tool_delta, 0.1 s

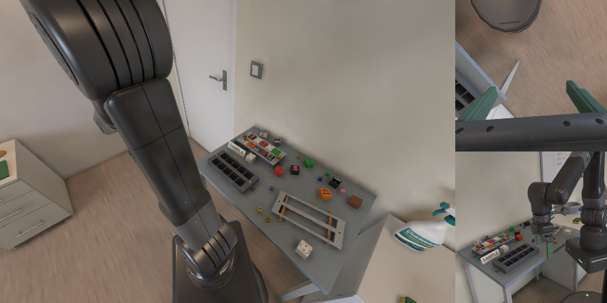R -286 499 445, 0 100 0, -97 0 -23, 110. Base. Head -14 45. Camera 744, 0 71 71, 100 0 0

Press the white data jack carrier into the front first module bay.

R501499499 B537511504
